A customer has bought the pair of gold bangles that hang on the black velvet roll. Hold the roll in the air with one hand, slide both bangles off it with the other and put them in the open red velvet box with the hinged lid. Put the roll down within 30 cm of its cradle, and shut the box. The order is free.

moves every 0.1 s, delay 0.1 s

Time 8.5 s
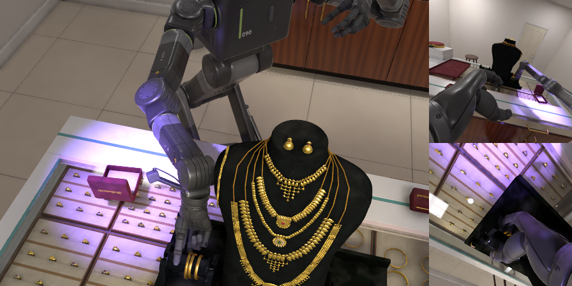C547 R483755393478554419514584552058t515511625i524583626m506583625r490540566l479539560e468717488 L586693538420553473483524596066t515494624i524413626m507413625r490460566l479461560e659730615

hold
hold
Rt500506500i500495500m500495501
Rt500511500i500489500m500489501
Rt500512500i500488500m500488500
Rt500511500i500488500m500489500
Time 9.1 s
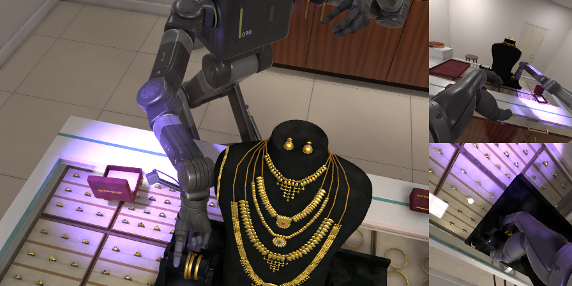C547 R482755392478555419514584553043t515518625i524576626m506576626r490540566l479539560e468717488 L586693538420553473483524596066t515494624i524413626m507413625r490460566l479461560e659730615

Rt501500499i500499499m500498499
Rt501512497i499495498m500494497r500500498l500500499
Rt502525493i498489497m500489495r500500497l500500497
Rt503532491i498485497m500485495l501500497
Rr500500497
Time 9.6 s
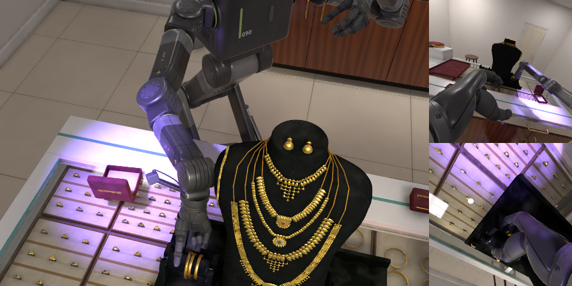C547 R482755392478555419514584553038t515520624i523573625m506573625r490540564l479539558e468717488 L586693538420553473483524596066t515494624i524413626m507413625r490460566l479461560e659730615

Rt503531491i499484496m499484495r500500497l501501497
hold
Rr500500497l500500498
Rr500500497l500500498
hold
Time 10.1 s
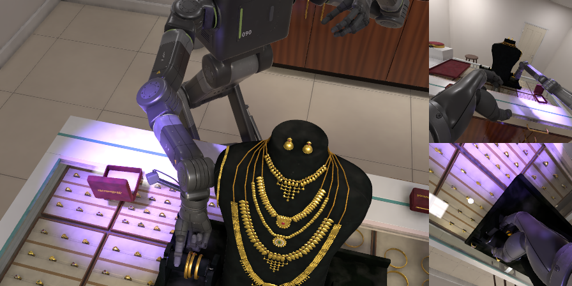C547 R482755392478555419514584553038t515520624i524572625m506573625r491540560l479540554e468717488 L586693538420553473483524596066t515494624i524413626m507413625r490460566l479461560e659730615

Rr499501498l500501498
R500492501
R500485501
R501477501r500501499l500501499
R501474502
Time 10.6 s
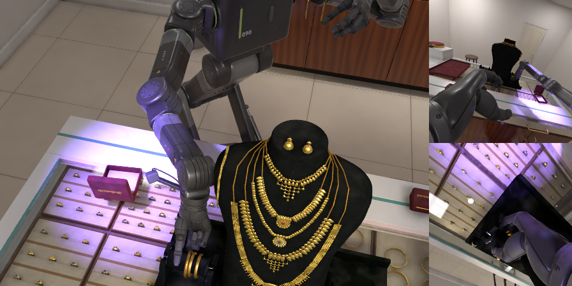C547 R482752392478555419514584553038t514520624i524572625m506573625r490541557l479541552e468715488 L586693538420553473483524596066t515494624i524413626m507413625r490460566l479461560e659730615

R502470506500500499500
R502468512499501499500r500501499
R501475526499504498500
R499486539500509498500
R497501549502515498500
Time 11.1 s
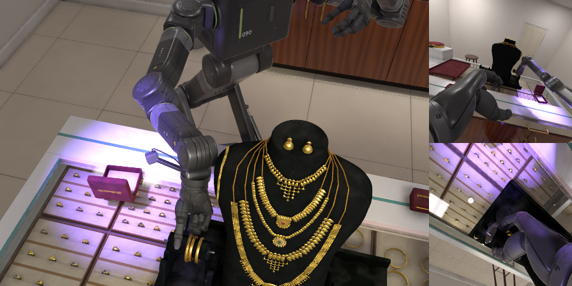C547 R483739399476554419518584551038t514520624i524572625m506573625r490542556l478542551e460714490 L586693538420553473483524596066t515494624i524413626m507413625r490460566l479461560e659730615

R497512550505520497500
R498520541508524495500
R500523530511526493500
R502521519512526491500
R504518513512526490500 L500500500
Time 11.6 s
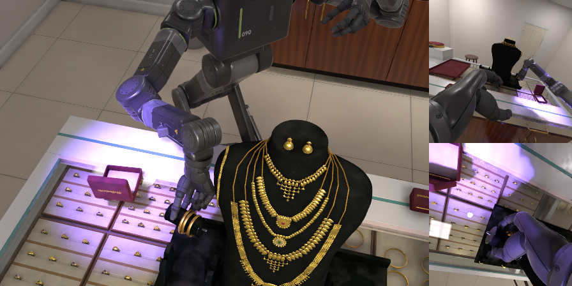C547 R482747419455565439543576550038t514520624i524572625m506573625r490542556l478542551e455720492 L586693538420553473483524596066t515494624i524413626m507413625r490460566l479461560e659730615

R505512509511525488500 L496501496502498503500
R507507507510524487500 L491502491505496506500
R508502505509524485500 L484504483508494510500
R510499504508524485500 L479507476511492514500
R511497505507524484500 L474510470514490518500
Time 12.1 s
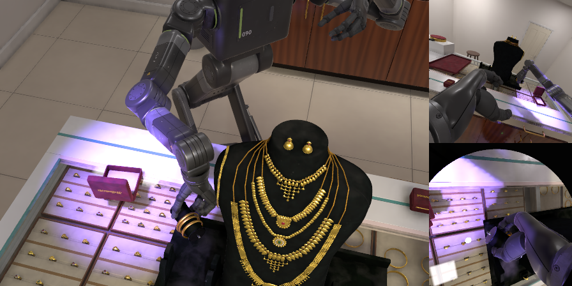C547 R485753424453584473576554535038t514520624i524572625m506573625r490542556l478542551e461720490 L582694533417548472476514596066t515494624i524413626m507413625r490460566l479461560e658730606

R513495506506524484500 L472511468515488519500
R516492510505524483500e490505504 L469511467515487520500
R519488513503524483500 L469511468515486520500
R521484517501524483500 L469512469515486520500
R524481520500524482500 L469512470515485520500
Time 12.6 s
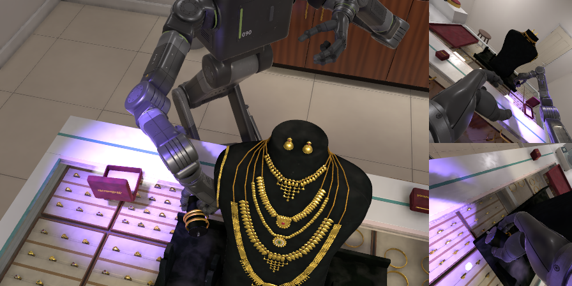C547 R494750428473596496596527503038t514520624i524572625m506573625r490542556l478542551e456724493 L566699516411528464458478588066t515494624i524413626m507413625r490460566l479461560e648734584

R526475525499524482500 L468512471515485520500
R526470530498523482500 L468512472515486520500
R525464535496522482500 L468512471515486520500
R523462537495520482500 L468511472515485520500e466499466
R521459540494519482500t504532490r500501499 L467512472515485519500e472489469
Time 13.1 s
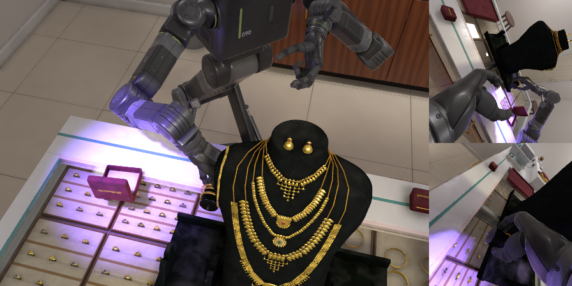C547 R507737441502600496593497464038t514520624i524572625m506573625r490542556l478542551e443731502 L550705500415510448453442566066t515494624i524413626m507413625r490460566l479461560e629738565

R519459542493518482500 L468511472514485519500e475482472
R515459545491518483500 L471511474513486518500e478481476
R512462545490517483500 L475508479511488515500e482481480
R509467542489514484500 L482506485509491511500e486484485
R507472537490512486500e489507513 L488503490506494508500e489489490
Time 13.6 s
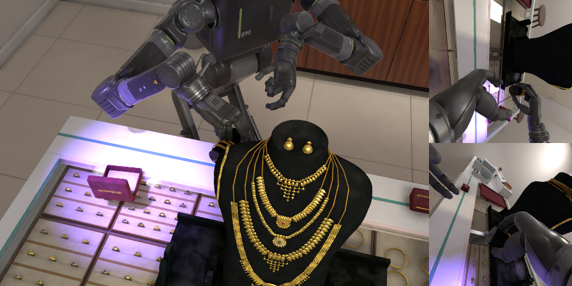C547 R516718460527593476573464442038t515520624i524572625m506572625r490543556l478542551e430731512 L535710487428501431461417540066t515494624i524413626m507413625r490460566l479461560e619730554

R504480526493509490500 L495502496e495495495
R503487517496506494500
R502493509
hold
R501499501500500500500
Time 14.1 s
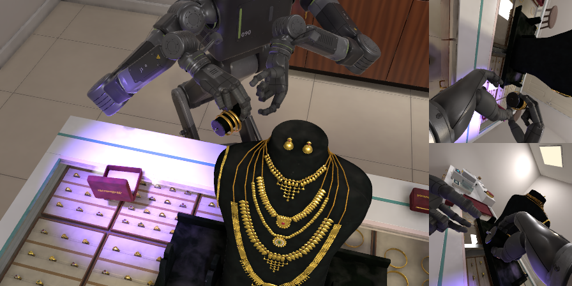C547 R518710470535587464561450438038t515520624i524572625m506572625r490543556l478542551e429733513 L533711485430500428464414535066t515494624i524413626m507413625r490460566l479461560e618728553

hold
R501499501
hold
hold
R503499501 L502498501500500501500
hold
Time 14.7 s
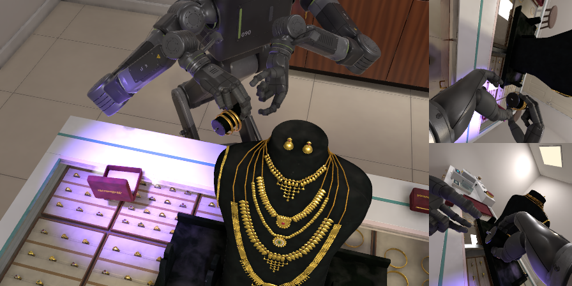C547 R518711470535587464561450438038t515520624i524572625m506572625r490543556l478542551e429733513 L533711485430500428464414535066t515494624i524413626m507413625r490460566l479461560e618728553

hold
hold
L496499496e500490497
L492500490501501499500t500497500i500502500m500503500e498482494
L487499485t500495500i500501500m500502500e493482491
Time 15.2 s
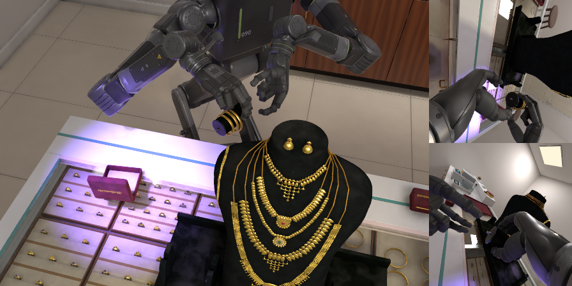C547 R518711470535587464561450438038t515520624i524572625m506572625r490543556l478542551e429733513 L532711484430500428464413535066t515494624i524413626m507413625r490460566l479461560e618725552

L484500483501501499500t501484499i500507500m499508499r500500498l500500498e488482489
L483500482t500499500i500500499m500501500r500500499l501500500e487480489
L485499484t500488499i500507500m500508500r500500499l500500499e490477491
L488499488t499506500i500499500m500498501r500500501l500500501e491481493
L491498491e491486494
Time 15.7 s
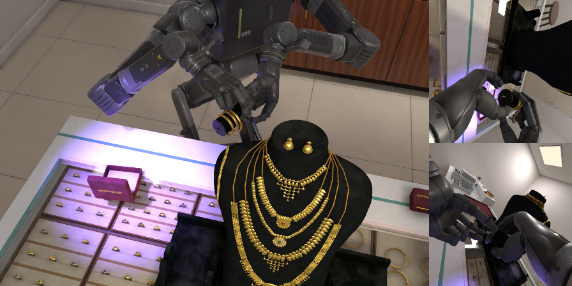C547 R518711469535587464561450438038t515520624i524572625m506572625r490543556l478542551e429733513 L524711475429501429464413535048t515483624i524419625m506420625r490460565l479461559e613716548

L495499496t500508500m500496500e493493496
Lt500504500e497496498
L501499501t500501500
hold
Rt502532490m500485495 L501499501
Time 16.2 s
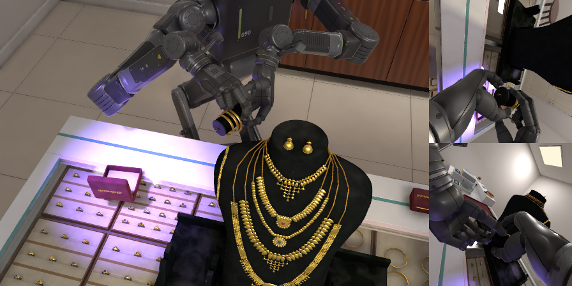C547 R518711470535587464561450438038t515520624i524572625m506572625r490543556l478542551e430733513 L522711473429501429464413534058t515490624i524417625m506416625r490460566l478461560e612714547

Lt500496500i500503500m500503500
Lt500491500i500508500m500508500
Lt500488500i500512500m500512500
Lt500489500i500512500m500512500
Lt500497500i500501500m500504500
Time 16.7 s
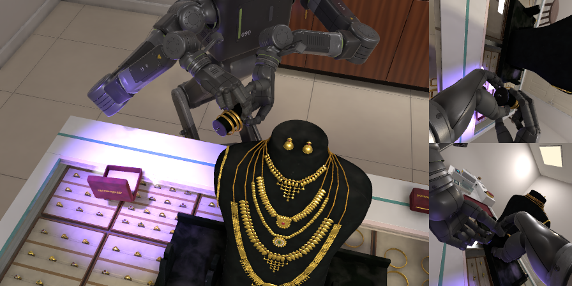C547 R518711470535587464561450438038t515520624i524572625m507573625r490543556l478542551e429733513 L522711473429501429464413535040t515482624i524426626m506426625r490460566l478461560e612714547

Lt501492499i499502499m500502499r500500499l501500499
Lt502477494i499509497m500508496r500500497l501500497
Lt503465488i498516496m499515494
Lr500500497l501500497
Lt504465488i498519495m499518494r500500497l501499497
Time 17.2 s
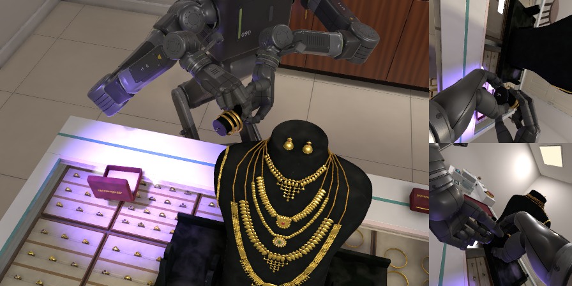C547 R518711470535587464561450438038t514520624i524572625m507573625r490543556l478542551e430733513 L522711473429501429464413535036t515478624i523427625m506427625r490460563l479461557e612714547

hold
Lr500500497l500500498
Lr500499497l500500498
hold
Rt502517497i499492499m499492498
Rt499500500i500499500m500499500 Lr500499498l500499498
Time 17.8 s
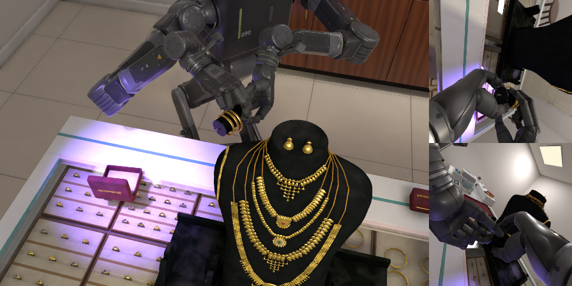C547 R518711470535587464561450438038t514520624i524572625m507573625r490543556l478542551e430733513 L522711473429501429464413535036t515479624i524428625m505428625r490459558l479460553e612714547

Rt500499500i500501500m500501500
Rt500499500i500502500m500502500
Rt500499500i500502500m500502500 Lr499499499l500499499
Rt500498500i500502500m500502500
Rt500492500i500508500m500507500r500498504l500499501
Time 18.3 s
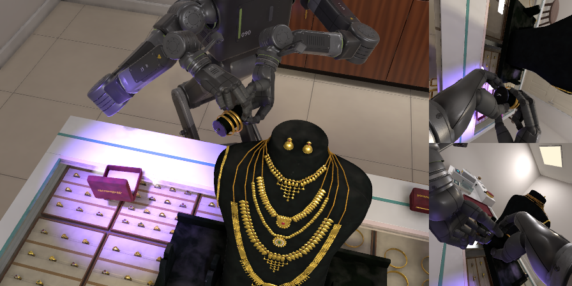C547 R518711470535587464561450438044t515516625i524575625m507576626r490543556l478542551e429733513 L522712473429502429464413534036t515479624i524428625m505428625r490458556l478459551e612714547

Rt500489500i500513500m500512500l500498505
Rt500490500m500511500r500498507l500499504
Rt500495500i499506500l500499503
Rr500500504l500500502
Rr500500502
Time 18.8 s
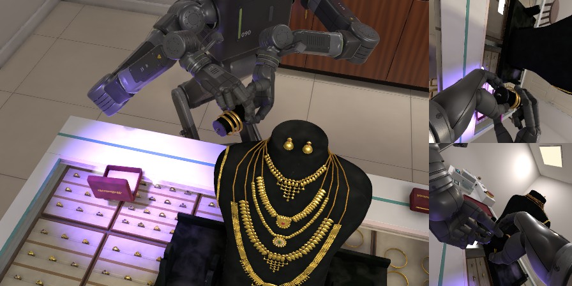C547 R518711470535587464561450438068t514505625i524588626m507588626r490540563l478540556e429733513 L522712473429502429464413534036t515479624i524428625m505428625r490458556l478458551e612714547

R500495503r500500502l501500502 Lt503465487r500499500
R497490505r500500502
R493481506502499499500l500500502
R489474506506498497500
R488475500512496493500l500500501
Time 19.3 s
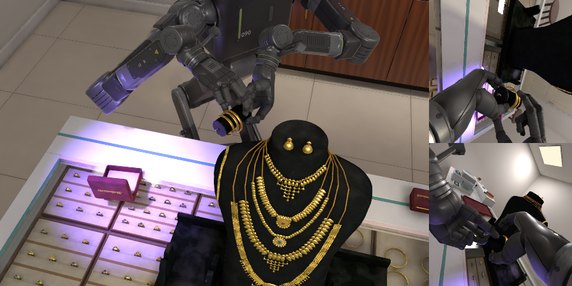C547 R516705471537587467561451437068t514505625i523588626m507588626r490541566l478540559e428729513 L522711473429502429464413534036t515479624i524428625m505428625r490457556l478458551e612714547

R490483490518494489500
R492493483523493487500l501499501
R493499480525492486500 L501499501499500501500e501497500
R493504481525493486500 L501499501498500502500e503496501
R493507482524493486500
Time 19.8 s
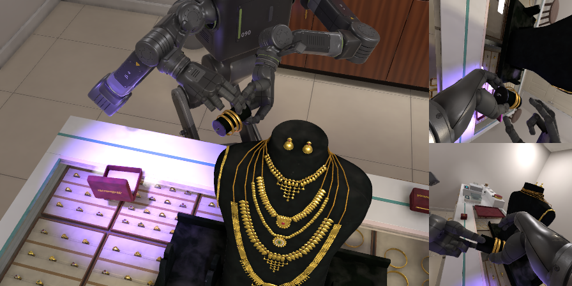C547 R511701465558582505559463428068t515505625i523588626m507588626r490540566l479539560e432732510 L522711473429500429465413535036t515479624i524428625m505428625r490457556l478458551e613713547

R492510484524493487500
R491512484525493487500
R490513484525493487500
R489513485525493487500
R489513486525492487500t501501500m500499500 L500499501500500500500
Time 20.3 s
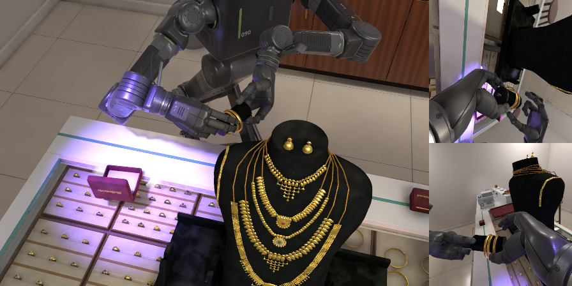C547 R507706458572555543561480423068t515505625i523588626m507588626r490540566l479539560e438739509 L522711473429499429465413536036t515479624i524428625m505428625r490457556l478458551e613713547

R490513488524492487500t501509500i500496500m499495499r500500499l500501498
R490513488524493486500t500502500i500499500m500498499r499500500l500500499
R491512489525493486500t500510500i500494500m500495499r500500498l500500499
R494510493523493488500t500496500i500501500m500502501r500500501l500500501
R501508501520494489500m500503501
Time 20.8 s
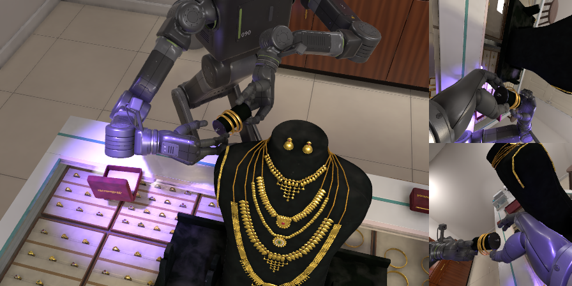C547 R502711453573514567568496427057t515512625i523584626m506584625r490540565l479539559e445744507 L522712473429500429465413536036t515479624i524428625m505428625r490457556l478458551e613713547

R506505507513496492500
R509502511507498496500 Lt502465487m501517494
R508498511
R505498507
hold
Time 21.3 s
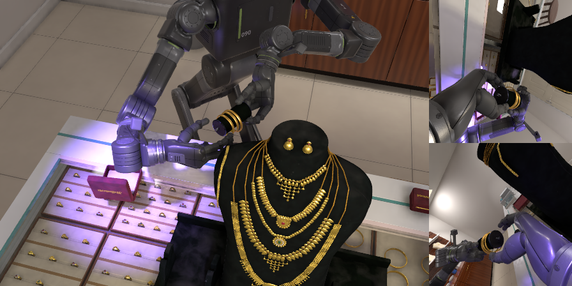C547 R505712456571500570570500429066t515506625i523587626m506587626r490540566l479539560e447749509 L522711473429499429465413536036t513479624i524428625m507427625r490457556l478458551e613713547

hold
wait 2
Lt505465488i497519495m499518494
L500498503
R500499502
hold
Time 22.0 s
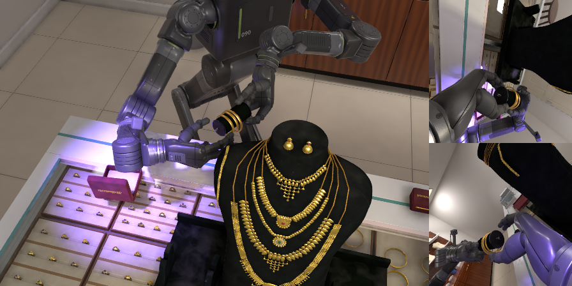C547 R505712456571500570570500429066t515506625i523587626m506587626r490540566l479539560e447749509 L522712473429500429465413536036t513479624i524428625m507427625r490457556l478458551e613713547

Lt506465488
hold
hold
hold
R505499506t500501500m500499500
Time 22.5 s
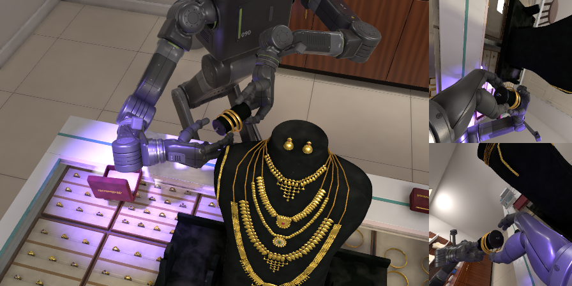C547 R505713456571500570570500429066t515506625i523587626m506587626r490540566l479539560e447749509 L522711473429500429465413536036t514479624i524428625m507427625r490457556l478458551e613713547

R509499510t500504500i500498500m500497499r500500498l500500498
R511500513t500501500i500499500m500499500r500500499l501500500
R509500511t500499500i501500500r500499500
R506500508i500501500m500501500r500500501l500500501
hold
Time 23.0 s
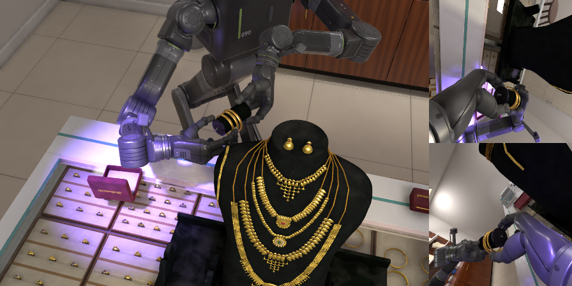C547 R509713460571500570570500429064t515508625i524586626m506586626r490540566l479539559e447752511 L522711473429499429465413536036t514479624i524428625m507427625r490457556l478458551e613713547

hold
hold
Rt500504500i500496500m500495500 Lt506464487
R501498502t500509500
Rt500503500i500496500m500495500
Rt500503500i500495500m500495500
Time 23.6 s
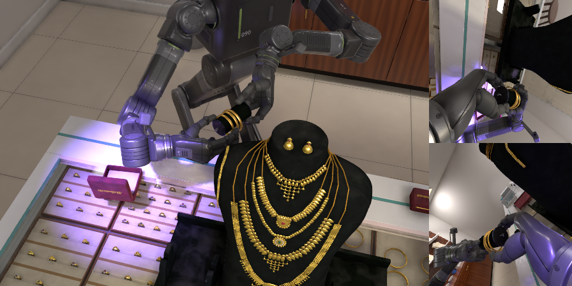C547 R509713460571500570570500429056t515512625i523583626m506582625r490540566l478539560e447752511 L522711473429500429465413536036t516479624i524428625m507428625r490457556l478458551e613713547

Rt500498500m500499500
Rt500501500i500500499
Rt500506500i500500499m500499500r500500498l501500498
Rt500506499r500500497
Ri500498500m500497499r500500497l501500497
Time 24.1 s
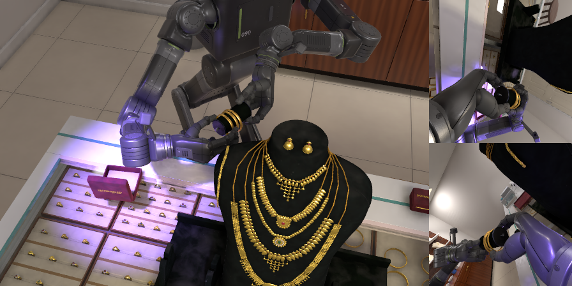C547 R509713460571500570570500429055t515512625i524582625m506581625r490540565l479539559e447752511 L522711473429500429465413536036t516479624i524428625m507428625r490457556l478458551e613713547

Ri500497500m500496499r500500497
Rt500504500r500500497l500500498
Rt500505500r500501498l500501498
Lt503464487
hold
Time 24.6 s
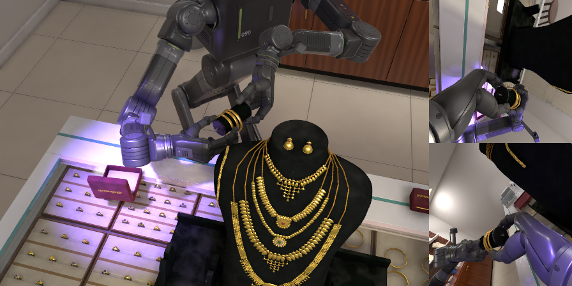C547 R509713460571500570570500429054t515512624i524581625m506580625r490541561l479540555e447752511 L522711473429500429465413536036t516479624i524428625m507428625r490457556l478458551e613713547

hold
R498497499
R495496496500501500500
R491495492
R487497489
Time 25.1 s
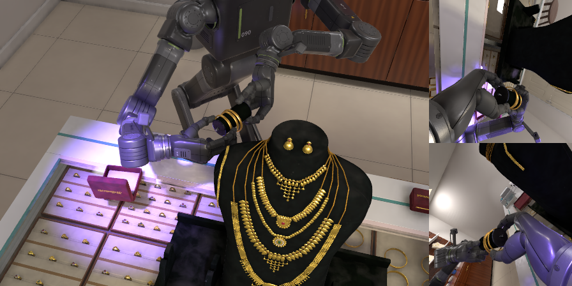C547 R507712458572500570570500428054t515512624i524581625m506580625r490541561l479540555e447750510 L522711473429500429465413536036t516479624i524428625m507428625r490457556l478458551e613713547

R482499485498501501500
R477501485496501503500
R471506490491502510500
R468512499485503516500
R467515505481504519500
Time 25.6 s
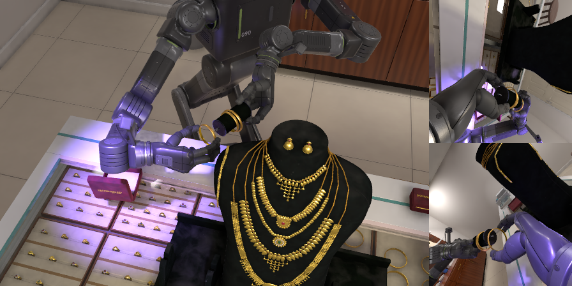C547 R495716452573516567568500426054t515512624i524581625m506580625r490541561l479540555e442743508 L522712473429500429465413536036t516479624i524428625m507428625r490457556l478458551e613713547

R467516508480504520500
R469517509480504521500t501506500r499501499
R471518510481503521500
R471519510481502521500
R471520511481502520500
